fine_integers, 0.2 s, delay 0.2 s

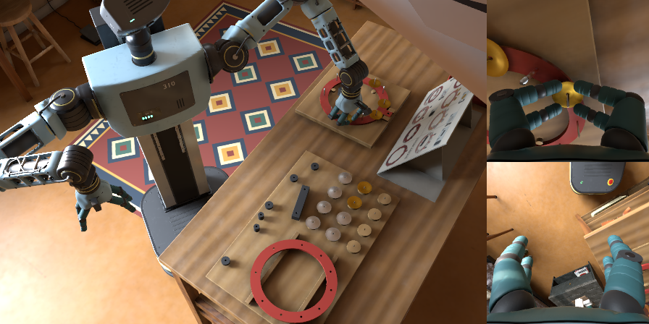R 355 -240 215, 0 0 -100, 0 100 0, 112, tips 19 -66 131, 19 66 131, -19 66 131, -19 -66 131. L 228 581 25, 0 1 -100, 21 -98 -1, 13, tips 19 14 109, 19 -15 110, -19 -16 110, -19 16 109. Base. Camera 1077 -71 1248, -56 17 -81, 39 92 -7
35538,-24022,21520,7,-31404,23,11170,1857,-6588,13114,1857,6570,13121,-1857,6571,13121,-1857,-6575,13119,22787,58059,2473,-31154,-3348,-23,1288,1855,1438,10945,1857,-1470,10987,-1857,-1585,10978,-1857,1560,10939,0,0,0

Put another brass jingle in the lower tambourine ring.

35556,-24006,21517,7,-31400,28,11170,1857,-6583,13116,1857,6567,13122,-1857,6567,13122,-1857,-6567,13122,22793,58066,2487,-31154,-3346,-28,2670,1855,2203,10858,1857,-2224,10884,-1857,-2238,10895,-1857,2218,10874,-1,3,-1
